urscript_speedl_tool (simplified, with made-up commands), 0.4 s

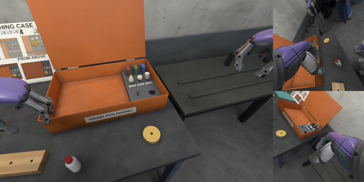R 328 210 311, 0 100 0, -65 0 76, 31, tips 15 24 125, 23 70 126, 6 69 125, -10 40 66. L -242 249 157, 0 100 1, -87 0 -50, 46, tips 15 -16 125, 24 -78 126, 6 -77 125, -10 -40 66. Base. Head -12 44. Camera 454, 0 69 72, 100 0 0

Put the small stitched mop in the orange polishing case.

right: speedl(in_tool([0.000, 0.000, 0.000, 0.00, 0.00, 0.00]), a=5)
right: rq_move(173)
right: set_thumb([0.000, 0.000, 0.000])
right: set_index([0.000, 0.000, 0.000])
right: set_middle([0.000, 0.000, 0.000])
right: set_ring([0.000, 0.000, 0.000])
left: speedl(in_tool([0.000, 0.000, 0.000, 0.00, 0.00, 0.00]), a=5)
left: rq_move(133)
left: set_thumb([0.000, 0.000, 0.000])
left: set_index([0.000, 0.000, 0.000])
left: set_middle([0.000, 0.000, 0.000])
left: set_ring([0.000, 0.000, 0.000])
set_base([-0.040, 0.000, 0.000])
set_head([0.00, 0.00])
